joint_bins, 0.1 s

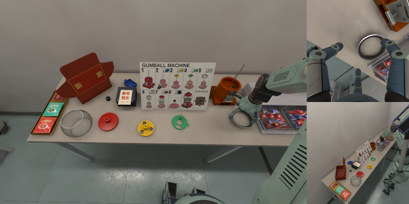R joints 16 32 102 -2 35 49, 478 -158 109, 4 -8 -100, 45 -89 9, 107, tips 0 -49 148, 59 35 148, -57 34 149. Torso joints 278. Base. Camera 42 226 736, 55 12 -83, 22 -98 0

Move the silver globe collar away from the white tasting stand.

132 131 117 132 138 121 255 128 126 128 130 129 128 127 129 128 128 128 128 128
